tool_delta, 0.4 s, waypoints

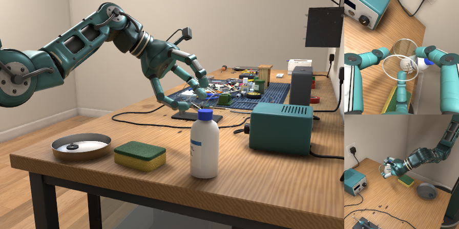R 50 133 690, 68 59 -43, -42 -17 -89, 53, tips 0 -35 152, 31 18 152, -30 17 152. Camera 270, 0 25 97, 100 0 0

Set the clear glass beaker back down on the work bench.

R561478581508453519485t500513496i486487494m514490495
